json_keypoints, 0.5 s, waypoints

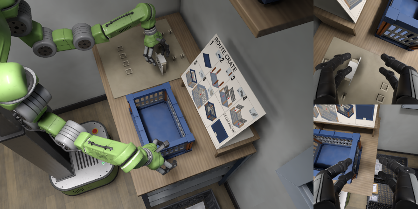R 472 -454 253, 53 10 -84, 18 -98 0, 61, tips 18 -39 147, 18 38 146, -18 38 146, -18 -38 146. L 629 68 171, 12 -38 -92, -93 -38 4, 67, tips 18 42 147, 18 -42 147, -18 -42 146, -18 42 146. Base. Camera 352 -742 1268, 14 45 -88, 94 -33 -2
{"right": {"points": [408.6, -465.3, 353.4, 465.3, -413.8, 252.7, 479.7, -493.2, 252.5], "thumb": [18.1, -38.5, 146.7], "index": [18.4, 38.2, 146.4], "middle": [-18.4, 37.9, 146.2], "ring": [-18.4, -38.3, 146.2]}, "left": {"points": [614.7, 113.3, 281.3, 588.0, 51.6, 172.7, 669.0, 84.5, 169.4], "thumb": [18.3, 41.7, 146.5], "index": [18.4, -41.7, 146.9], "middle": [-18.4, -41.5, 146.5], "ring": [-18.4, 41.8, 146.3]}, "base": [0.0, 0.0, 0.000]}

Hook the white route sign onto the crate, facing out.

{"right": {"points": [408.8, -464.5, 353.5, 465.3, -413.1, 252.6, 479.7, -492.4, 252.4], "thumb": [18.1, -38.8, 146.3], "index": [18.4, 37.9, 146.4], "middle": [-18.4, 37.6, 146.2], "ring": [-18.4, -38.8, 146.3]}, "left": {"points": [662.3, 172.3, 241.5, 618.9, 119.0, 133.6, 707.1, 120.2, 133.6], "thumb": [18.3, 42.4, 146.5], "index": [18.4, -42.0, 146.9], "middle": [-18.4, -41.7, 146.7], "ring": [-18.4, 42.2, 146.3]}, "base": [0.0, -0.1, 0.000]}
